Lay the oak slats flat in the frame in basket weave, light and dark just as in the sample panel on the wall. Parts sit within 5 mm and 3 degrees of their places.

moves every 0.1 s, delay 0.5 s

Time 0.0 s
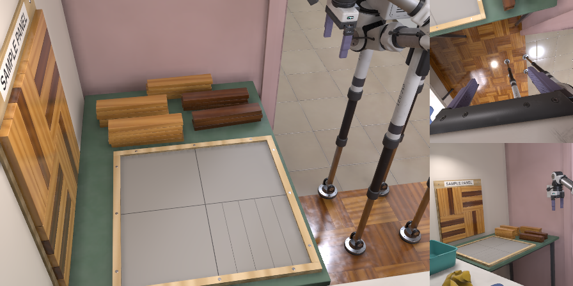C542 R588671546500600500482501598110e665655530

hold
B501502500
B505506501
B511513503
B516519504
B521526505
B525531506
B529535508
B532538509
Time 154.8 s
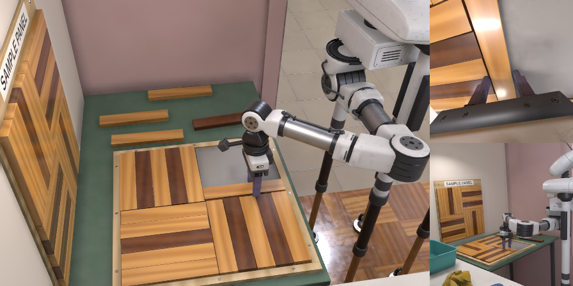C542 R528739471501599487485513598054e610684443

R501500495
R499496499
R496489503
R487485512501500500500e482488498
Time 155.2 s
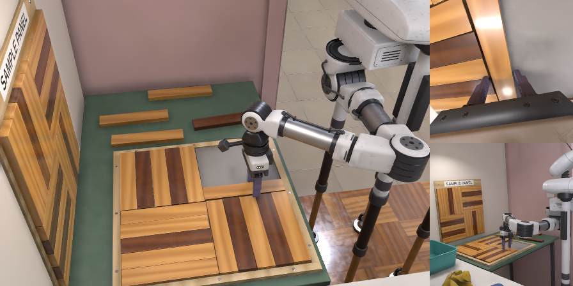C542 R528739471501599487485513598054e610684443

R475486522
R464490530502501500503
R459495534502501500500
R458499535502500500500
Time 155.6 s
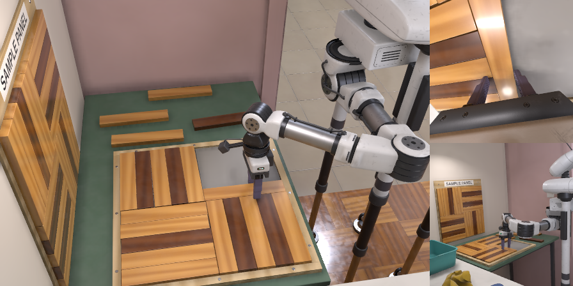C542 R528738469501599487485513598054e611684444

R457501535502500501500e444496506
R457501535502500501500
R457500535502501501500
R457500535503501501500
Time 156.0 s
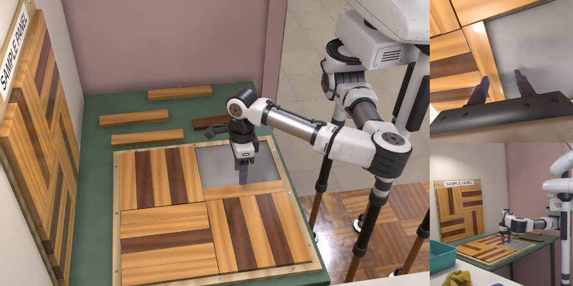C542 R519733477501599489486511598054e598680442

R457500534e451500518
R458500534502500501500e453499521
R458500535502500501500e454500524
R457501535502500501500e455502527
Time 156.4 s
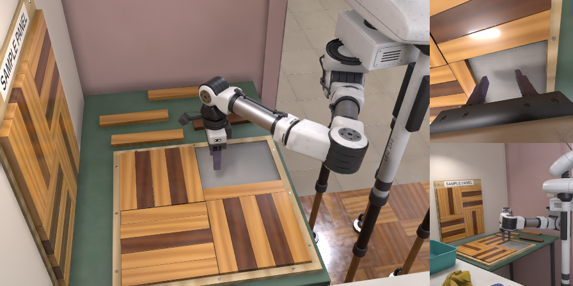C542 R499733493501600492486508599057e574679445

R457500534502501501500e459502528
R458501534502501501500e460503531
R460502533502500501500e464504531
R466505527502500501500e470504528
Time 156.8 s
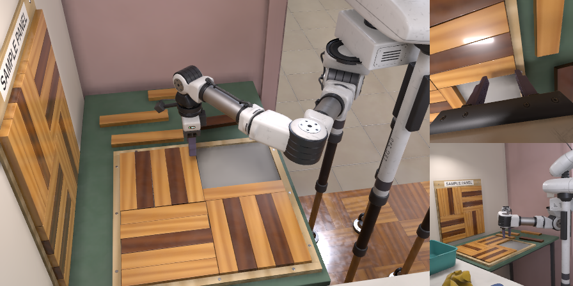C542 R481733508501600495487505599057e553679453

R477508518
R487508509
hold
hold
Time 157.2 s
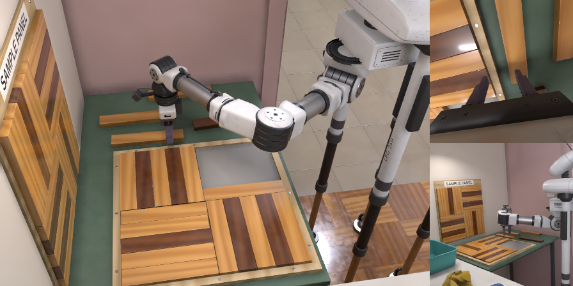C542 R464734522500600498487502599057e535680465

hold
R500500500
R499505500501500500500
R497513500
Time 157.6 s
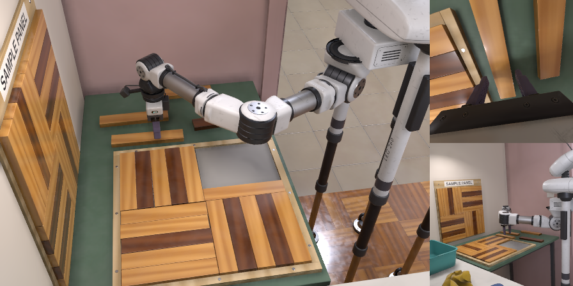C542 R455736529500600499487501599057e526682474

R497516499
R498512499
R500507499
hold
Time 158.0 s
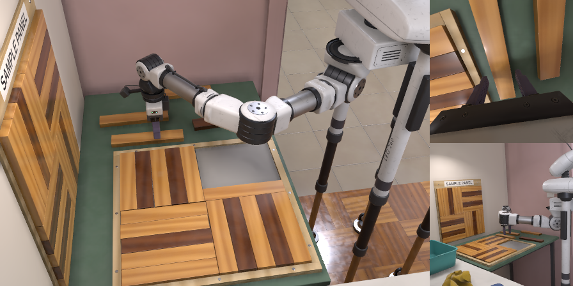C542 R455736529500600499487501599057e525682474

hold
hold
R500499500500500500478
hold
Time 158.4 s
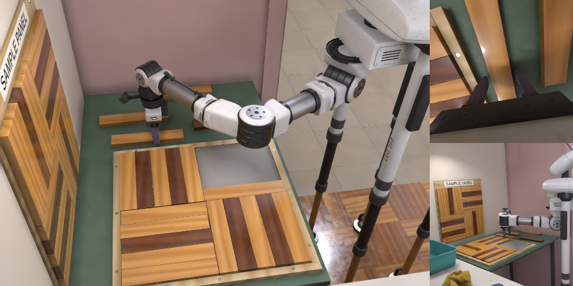C542 R454742529500600500487500599057e525686474

hold
hold
hold
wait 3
R502492499
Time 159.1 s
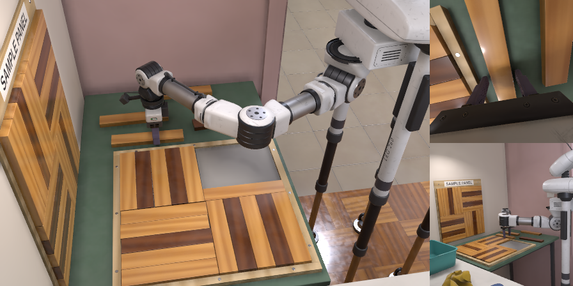C542 R454742529500600500487500599055e525686474

R506484496e504490496
R519479488499500500500e516485485
R533480480498500500500
R543486473498500499500
R547492471497500499500
R548496470497499499500e541494470
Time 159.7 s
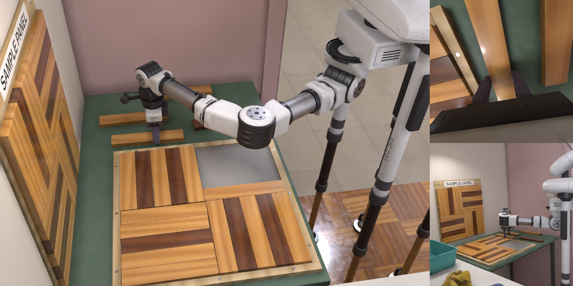C542 R455741529500600500487500599044e525686474

R548497470497499499500e544492472
R549497470497500499500e546495474
R549497470497500499500e547498477
R548497469498499499500e551497479
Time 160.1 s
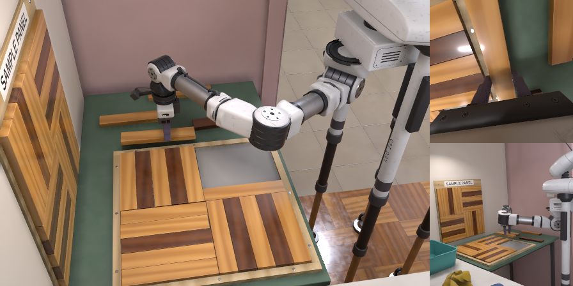C542 R466734521500600498487502599044e535681465

R548497469498499499500e554496482
R549497470497500499500
R549497470497500499500
R547498471497499499500
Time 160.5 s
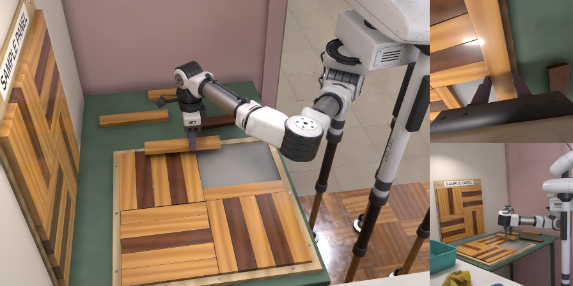C542 R484733510500600494487506599044e553678453

R544500473497499499500
R533504480e542502499
R521507487
R509506493
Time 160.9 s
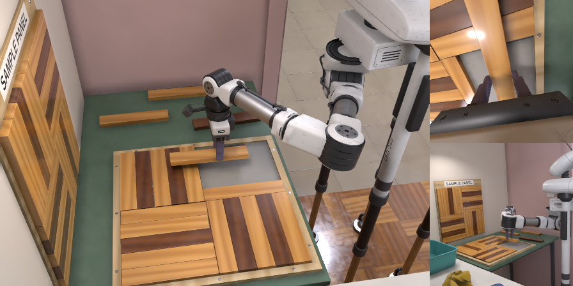C542 R506731496501600490486510599044e575677445

R503502498
hold
R500499500499500500500
R500500500
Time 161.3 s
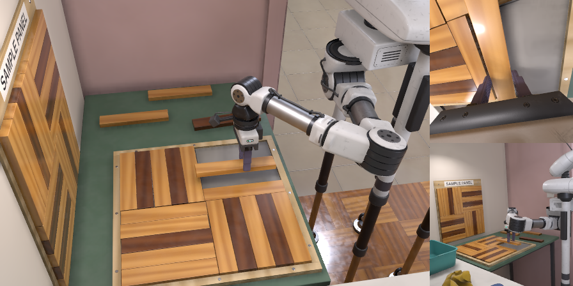C542 R524731486502599487485514598044e596678443

R500503498501500501500
R501507497502500501500
R501511496
R501512496
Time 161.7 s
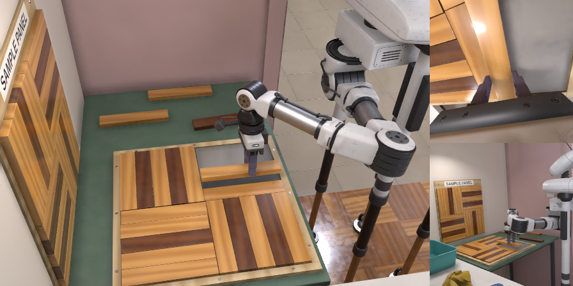C542 R526733484502599486485514598044e600679443

R501511497
R501507497
R500504499
hold
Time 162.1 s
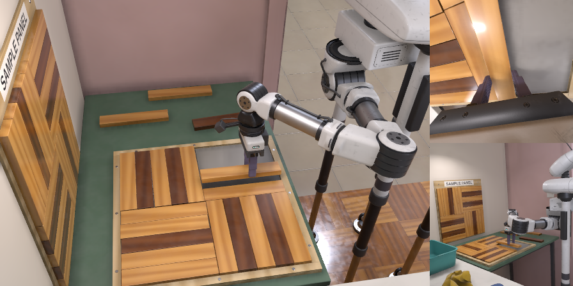C542 R526734483502599487485513598044e601680443

R500500500
hold
R500500500500500500510
hold
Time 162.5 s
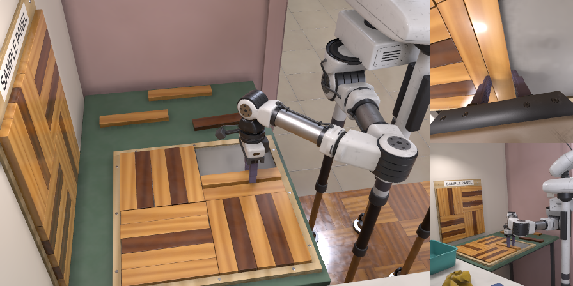C542 R527739482502599488485513598044e602683442

hold
hold
hold
hold
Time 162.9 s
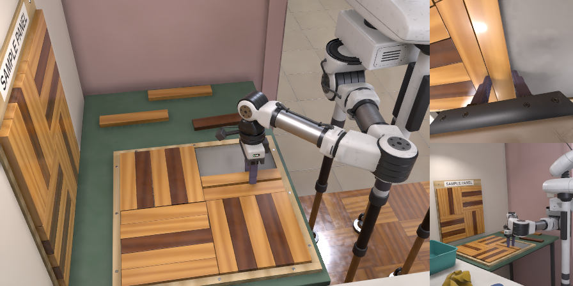C542 R527739482501599488485513598044e602683442

R500500499
R501500497
R501500494
R501500495
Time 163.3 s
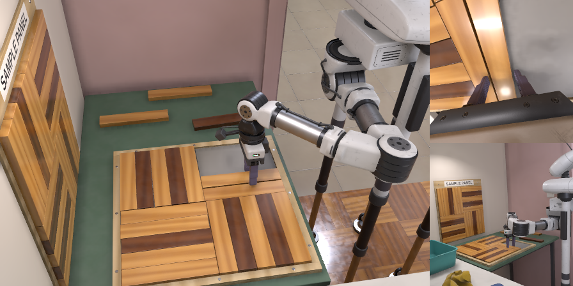C542 R527739482502599488485513598054e602683442

R500498497
R500492503
R499486510500499500500
R496486526501499500500e482488499
R494488541502499500503e468487500
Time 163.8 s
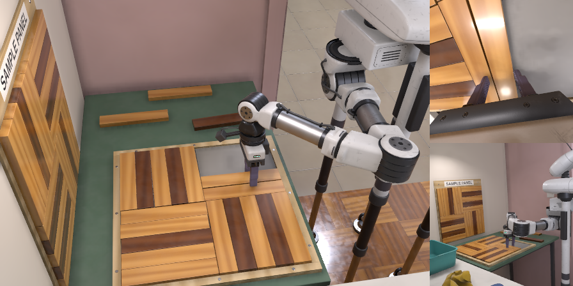C542 R527739480502599488485513598054e603684442

R493493552503499500500e459492500
R493498555503498501500e455493502
R493501556503498501500
R492501556503499500500
